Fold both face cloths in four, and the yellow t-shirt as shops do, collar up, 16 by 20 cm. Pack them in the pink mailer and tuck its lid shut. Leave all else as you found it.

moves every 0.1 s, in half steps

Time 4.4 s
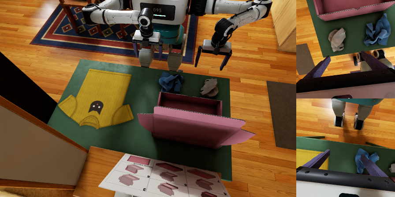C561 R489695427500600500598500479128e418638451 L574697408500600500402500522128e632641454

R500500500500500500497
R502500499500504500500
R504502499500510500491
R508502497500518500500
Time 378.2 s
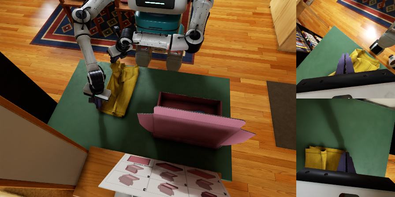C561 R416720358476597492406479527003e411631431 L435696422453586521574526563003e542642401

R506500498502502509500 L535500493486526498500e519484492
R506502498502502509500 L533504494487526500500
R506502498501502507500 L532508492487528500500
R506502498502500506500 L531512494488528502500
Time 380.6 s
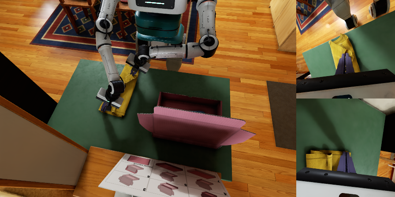C561 R421723356452588500416454528003e435640425 L462718416466591522585540465003e559649400

L496496501502494499500
L491492502504488499500
L488486502508480497500
L484482502510474497500
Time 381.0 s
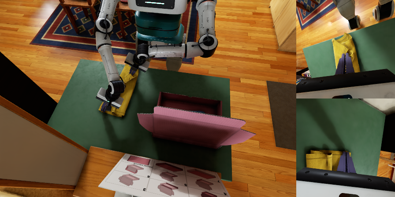C561 R421723356452588500416454528003e435640425 L460716416465591522589540477003e559649400

L481480502512472496500
L480482503513470497500
L480482503513470497500
L478484505510470497500
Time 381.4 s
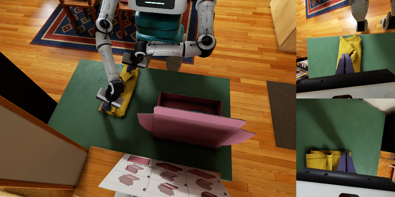C561 R421723356452588500416454528003e435640425 L455712417462590522592539501003e556648400

L478486505510470497500
L478488505513470497500e487492500
L477490503513470497500
L477490503512470496500
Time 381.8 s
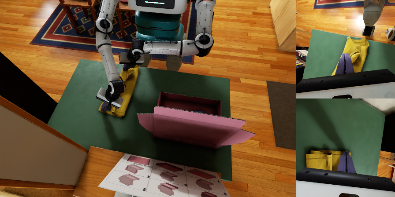C561 R421723356452588500416454528003e435640425 L450709418459589521590535525003e553647400

L475492504512470496500
L474496503512472498500
L474498503513472500500
L474498503516472500500
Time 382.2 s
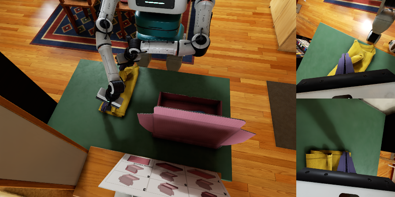C561 R421723356452588500416454528003e435640425 L445708418456587521583530548003e550648401

L472498504518472501500
L471498505517474502500
L471498502517474502500
L470498504517472502500
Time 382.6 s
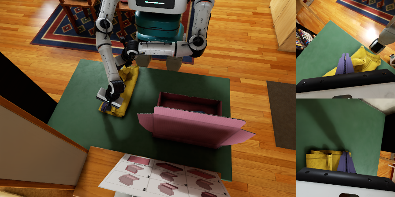C561 R421723356452588500416454528003e435640425 L438708419451584523571523567003e547650402

L468498505517472502500
L468498505517472502500
L468500505517472502500e487506506
L465500505517474502500e484504505
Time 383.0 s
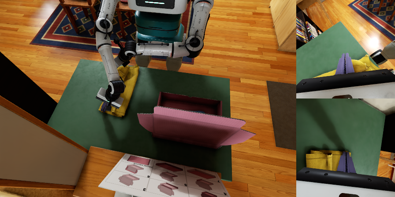C561 R421723356452588500416454528003e435640425 L431708420445580523554514583003e544653404

L464500503515474503500
L464502506515476503500
L462506504512478506500
L460514504511480507500
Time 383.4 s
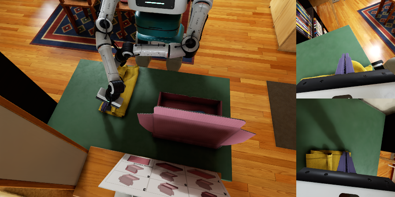C561 R421723356452588500416454528003e435640425 L423709421439576521539506592003e540655406

L457524506508480507500
L455528505508480507500
L458530505508482507500
L462530504508484507500
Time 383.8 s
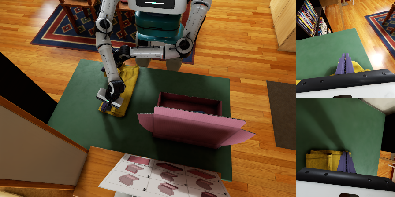C561 R421723356452588500416454528003e435640425 L413715422433572517526501597003e534661410

L472522504504488505500
L481514502502494503500
hold
L497502500500498500500
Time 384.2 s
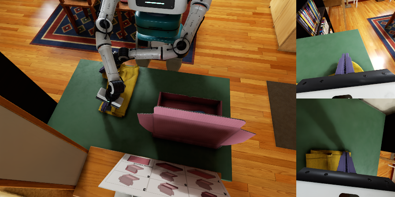C561 R421723356452588500416454528003e435640425 L410718423431570515522500598003e532663413

hold
hold
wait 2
R506498498498500501514
R513492497498500501521
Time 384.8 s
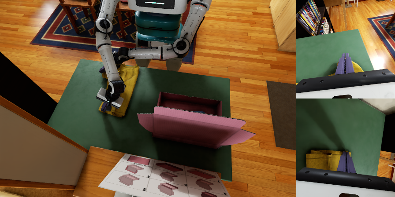C561 R421723356452588500416454528003e435640425 L410718423431571515521500598003e531663413

R528476496497498490500
R539458497497498480524
R527448504500498477500
R513450513504498476503
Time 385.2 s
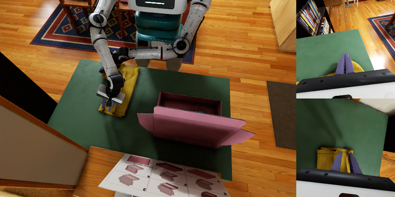C561 R428715356462592497411464528027e429632425 L410718423431571515521500598003e532663413

R501450517506500475500
R499450521507500477500
R496450527508498478500
R491450530507498477505
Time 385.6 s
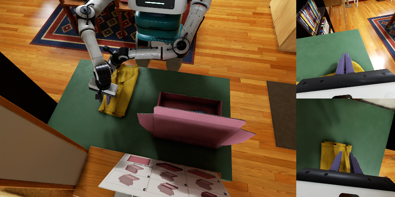C561 R428704360479598501406479525030e417625429 L410718423431571515521500598003e532663413

R483452536507498477500
R478452540510498477500 L500500500
R470452546510500477500
R461452551507500477505
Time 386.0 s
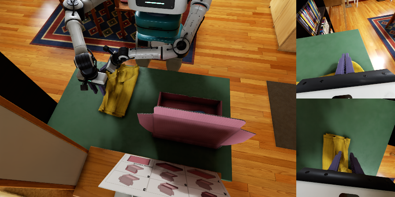C561 R423694369496600507403494523035e404620436 L410718423431571515521500598003e532663413

R454456552507498479500
R453462550506498482500
R461474538506500485500
R474482525505500491500
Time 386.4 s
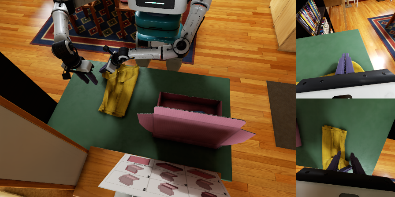C561 R414686379508599510403506522040e392618446 L410718423431571515521500598003e532663413

R487492513
hold
hold
hold
L495502504501500502500
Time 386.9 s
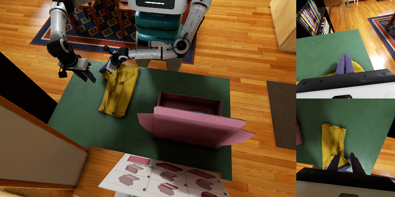C561 R412684381511599512403508522040e391618447 L410718423431571515521500598003e532663413

L489504506502498503500
L480506511502498509500
L474508513502496512500
L473508514502496512500
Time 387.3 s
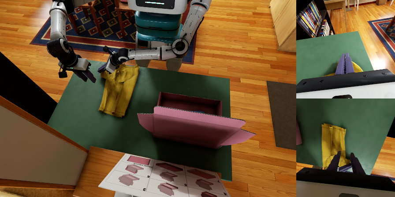C561 R412684381511599512403508523040e391618447 L406719425427567515520500598003e530666415

L474506513503496510500
L482506509503498508500
L490504503501498504500
L494502502
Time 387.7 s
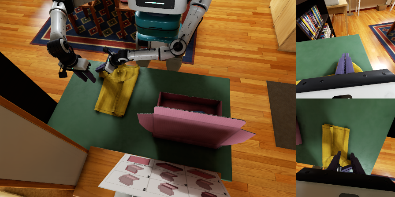C561 R412684381511599512403508522040e391618447 L402720427423562515518499598003e529669418

L498500501
Le500494497
hold
hold
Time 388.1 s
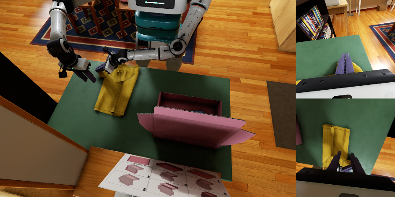C561 R412684381511599512403508522040e391618447 L402720427423562514518499598003e528668418

hold
hold
L506494501
L512488498499500498500
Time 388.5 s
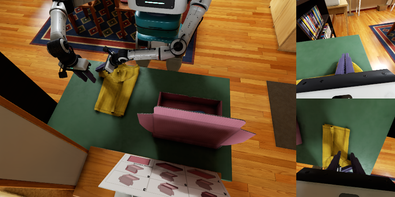C561 R412684381511599512403508522040e391618447 L403720427423562514518500598003e529668418

L522478495498500494500
L531472494498500491500
L536472494498502488500
L538476493498502488500
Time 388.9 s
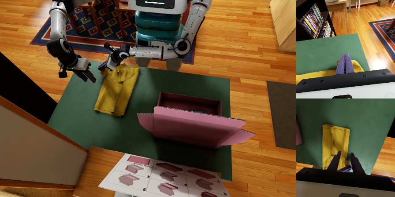C561 R412684381511599512403508522040e391618447 L410714426427567513518500598003e533664413

L539482495497500487500
L542486492498500484500
L544488491498500481500e511464478
L545490490497500480500
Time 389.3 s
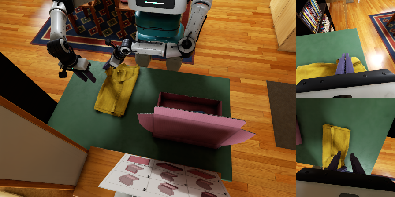C561 R412684381511599512403508522040e391618447 L419711424436576511518500598003e537658408

L547492491497500480500
L549494491498500478500
L550496489497500477500
L548498490496500475500
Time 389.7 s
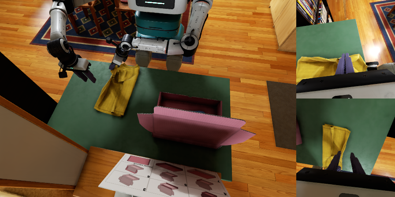C561 R412684381511599512403508522040e391618447 L430709422449586509518500598003e538652405

L548502490496500475500
L551504490496502475500
L553508489494500474500
L550508489494500474500
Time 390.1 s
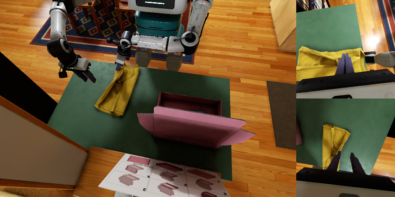C561 R412684381511599512403508522040e391618447 L441711419466594506518500598003e538647404

L544512491497500474500
L539514492496500475500
L531510494496500482500e486482501
L519506495498500488500
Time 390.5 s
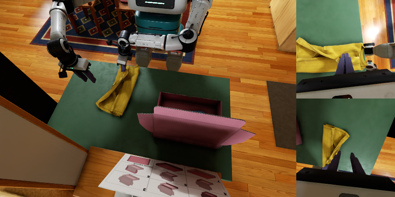C561 R412684381511599512403508522040e391618447 L449713418481598504518500598003e536643404

L509504498
L502502499499500498500
L500500500
hold
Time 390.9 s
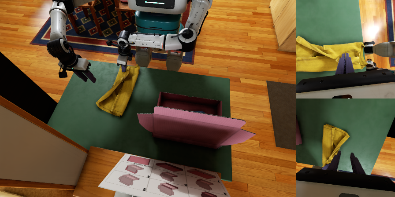C561 R412684381511599512403508522040e391618447 L449713417482598503518500598003e535642404

hold
L491496502501500504500
L480490503503500510500
L464486506505498519500
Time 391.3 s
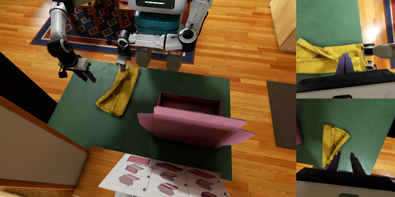C561 R412684381511599512403508522040e391618447 L446712418477597505518500598003e535643404

L452484510506498526500
L447488511505500529500
L446494509505500529500
L446502512505498529500
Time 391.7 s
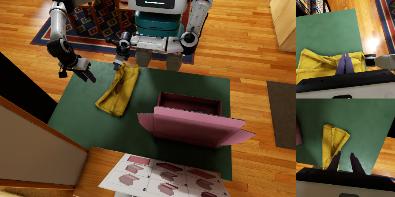C561 R412684381511599512403508522040e391618447 L435710420458590508518500598003e537647404

L445504511505498529500
L445504511505500529500
L446504509505500529500e503532510
L446508512504500525500
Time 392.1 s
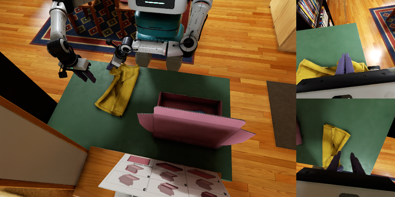C561 R412684381511599512403508522040e391618447 L423711423440579511518499598003e538655406

L447510511503500523500
L449514513503500520500
L449518510502498516500
L449524510502498516500
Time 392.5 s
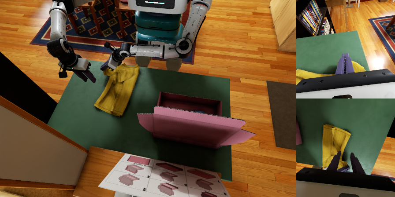C561 R412684381511599512403508522040e391618447 L411714425430570513518499598003e534662411

L450528511502500516500
L455528508501500514500
L461526508502498512500
L471520505502498509500
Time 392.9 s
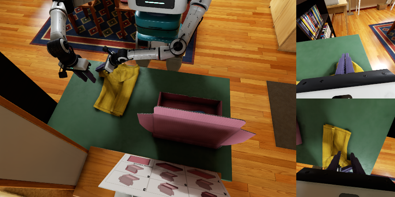C561 R412684381511599512403508522040e391618447 L402720427423562514518499598003e528668418

L481514502501498507500
hold
hold
hold
hold
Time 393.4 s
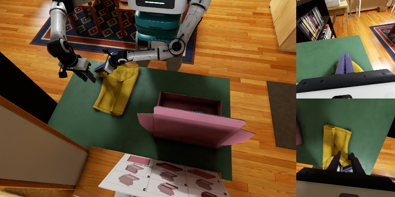C561 R412684381511599512403508522040e391618447 L400722427421560514517500598003e527670420

L500500500500502500513
R496500501 L500498500500502500532
R483500508493496501500 L506486501500500497500
R465500517488492502500 L514470499499500496540
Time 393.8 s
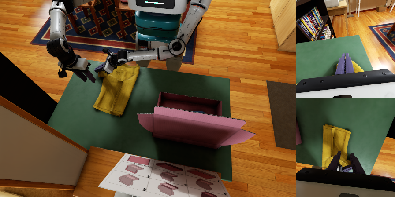C561 R410684381511599510403508521040e389618449 L401720427422561515518500598005e527669419

R444500532484490502500 L528454493498500494540e524470466
R433500541481488502500 L541446490499500493535
R441500544484484502500e451500577 L545460490499502493500
R460502542490478503500 L545480490499502493514
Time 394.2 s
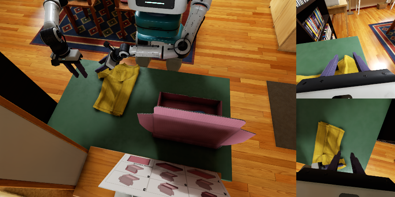C561 R398684390508600498401508510040e378618464 L408711426425565514519500598061e534663412

R474506541492474503500 L547490488499504493500
R478508543492472503500 L548492490499504493513
R479510547492472503500 L551494490499504493500
R483514549492474503500 L554496488498504491513
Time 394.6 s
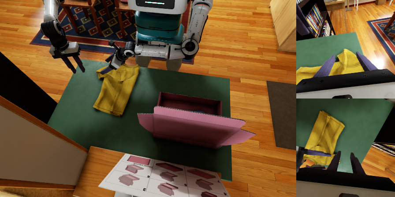C561 R392686399506600493401506489040e372620477 L419709423429569515521500598088e542661407

R490516551494474502500 L557498485498502491500
R493518552494472502500 L558498487499502493511
R497518551494474502500 L557498488499504493500e544484485
R502516547494478502500 L551498487499504493504e538484487
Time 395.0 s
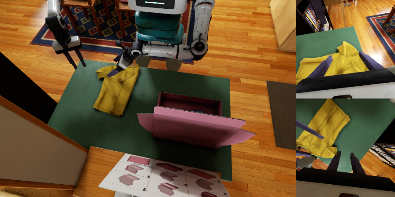C561 R391690410506599489405502469040e369624491 L432708420433573515522500597112e552658404

R505512535497484502500 L538500490e529490492
R503510523498490501500 L525500493
L513502497
R500502503500500500500
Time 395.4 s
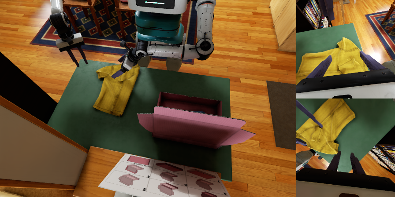C561 R391692416506599487408500461040e368625497 L438708418434574516523500597116e557657403

hold
hold
R507502505502504499500 L497500500
R513504513503510500500 L496502501
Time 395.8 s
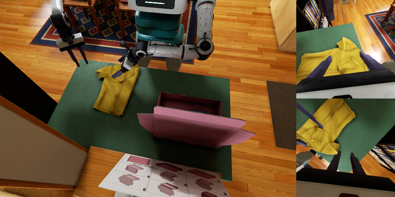C561 R392692417506599488407501463040e368625497 L438708419435574516523500597116e557657403

R521512519504518499500 L494506502
R524518524506524498500 L494508502
R525524526507526499500 L494510502500502503500
R524528524507528499497 L494514502
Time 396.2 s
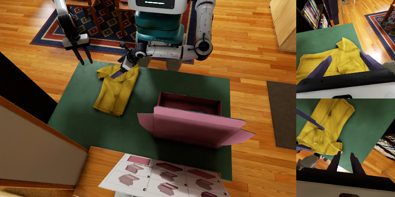C561 R397696422504600491402502481040e368626498 L436710419434573517524500597116e556658404

R523532520507528499497 L494516499501500502500
R519536518507526499500 L493516501501500502500
R518538516506526498500 L494518502500500503500
R514540514506526498500 L494518502500500503500
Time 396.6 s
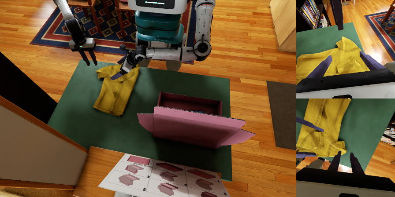C561 R401704426503600495400504502037e368627497 L435714419433572517524500597116e555661405

R512544511507526499500 L494518502
R508546507507526499500 L493520501501500502500
R502546503504522499500e500504484 L493522501
R501548502503516500500e500504487 L494522502
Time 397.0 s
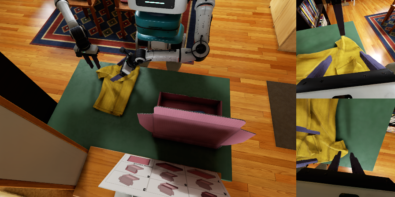C561 R403715427503600499402504520037e368629493 L433718420432572517524500597116e554663406

R501550502e500506484 L494522502498500501500
R500550500e501508489 L497524500
R499538498 L497516500
R500526500 L498510501
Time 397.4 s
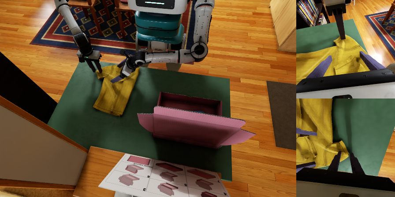C561 R403724427503600500402503521037e369630490 L433723420432571517525500597116e553666407

R501512502
R500504500 L500502500
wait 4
R500502500
R500504500 L500502500
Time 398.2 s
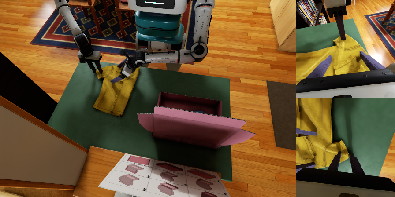C561 R403725427503600499402503521037e369631490 L433723420432571517524500597116e553666408

hold
R500502500 L500502500
R500504500 L500502500
R500504500
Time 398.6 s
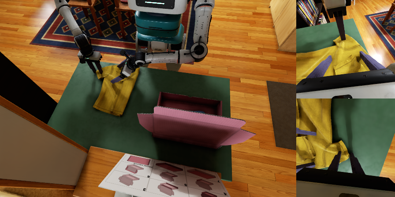C561 R403726427503600499402503521037e369631490 L433724420432571517524500597116e553666408

L500502500
R500502500
hold
hold
L500502500501502502500
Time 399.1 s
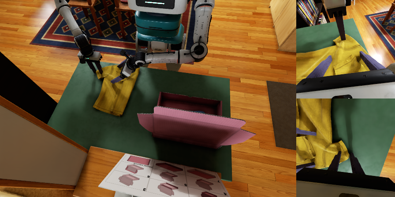C561 R403726427503600499402503521037e369631490 L433724420432571517525500597116e553666408

hold
hold
L500502500
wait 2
R502502499500500500494
R503504500
R504506499500500500490
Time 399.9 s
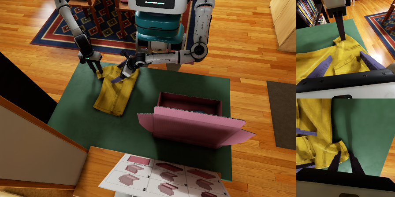C561 R403726427503600499402503521036e369631489 L433724420431571518525500597116e553667408

R506506498500500500490
R504506499500500500493
R506506501
R506506501500500500495
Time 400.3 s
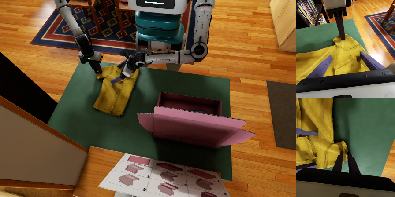C561 R404726427503600499402504521019e369631489 L433724420431571518525500597116e553667408

hold
R506506501503500500493
R509508498502500499493
R507508499500500500500
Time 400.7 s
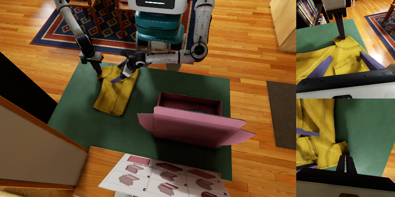C561 R405726426504600499402504521006e369631488 L433724420431571518525500597116e553667408

hold
hold
hold
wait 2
R503494500499500496500
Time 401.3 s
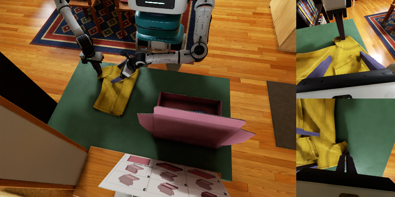C561 R406726426503600499402503521006e369631488 L433724420431571518525500597116e553667408

R506484501498500491500
R509470498497500487495
R513456497496500482500
R518452496497500480500
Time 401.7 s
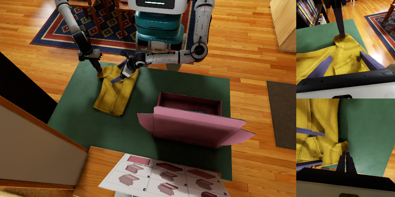C561 R408720426513599497403513521004e368630493 L433724420431571518525500597116e553667408

R521452494497500480500
R526456494497500480500
R533456494495500478500
R539460492495500478500
